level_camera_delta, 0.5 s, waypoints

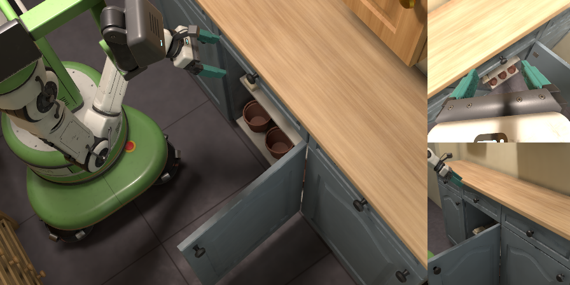R -125 1292 807, 74 67 12, 15 1 -99, 94. Camera 1793, -9 91 40, 99 10 0

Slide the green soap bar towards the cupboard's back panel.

R507498511500464495500
